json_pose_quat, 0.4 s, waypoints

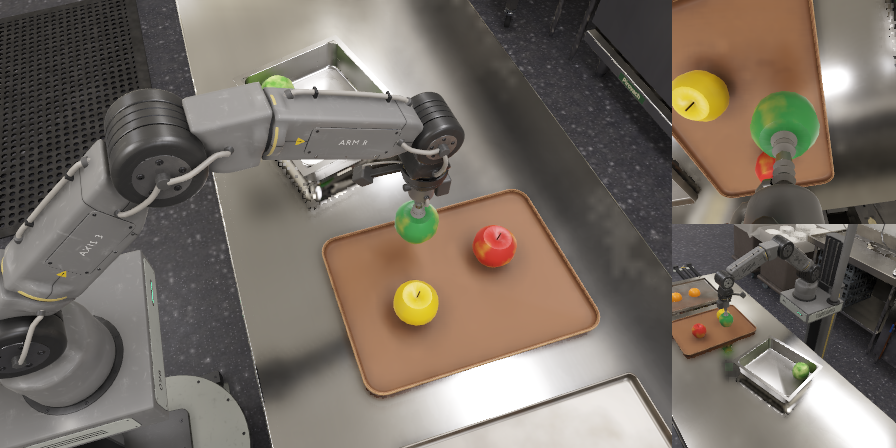R 654 60 1031, 0 0 -100, 0 100 0, 0. Camera 423 -390 1758, 11 54 -84, 96 -27 -4
{"arm": {"position": [0.654, 0.060, 1.031], "rotation": [0.002, 0.000, 1.000, -0.001], "gripper": 0.000}}

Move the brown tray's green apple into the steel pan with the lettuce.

{"arm": {"position": [0.645, 0.102, 1.061], "rotation": [0.001, 0.000, 1.000, -0.001]}}
